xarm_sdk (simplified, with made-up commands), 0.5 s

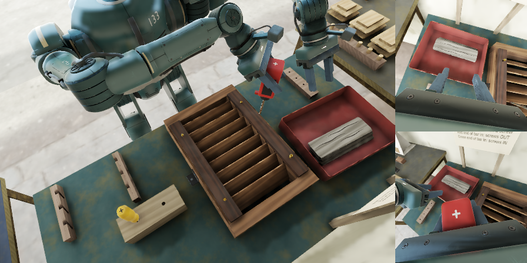R 437 249 277, 54 45 -71, 64 -77 0, 42. L 462 415 189, 57 0 -82, 0 -100 0, 56. Base. Camera 695 -104 743, -46 19 -87, 51 86 -8
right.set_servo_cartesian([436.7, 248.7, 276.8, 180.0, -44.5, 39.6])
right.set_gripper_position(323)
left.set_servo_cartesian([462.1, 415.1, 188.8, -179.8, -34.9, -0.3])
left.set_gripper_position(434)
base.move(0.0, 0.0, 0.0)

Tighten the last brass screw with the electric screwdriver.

right.set_servo_cartesian([560.8, 248.4, 277.6, 179.5, -44.8, 36.3])
right.set_gripper_position(248)
left.set_servo_cartesian([462.0, 415.2, 188.4, -179.8, -34.9, -0.3])
base.move(0.0, 0.1, 0.0)
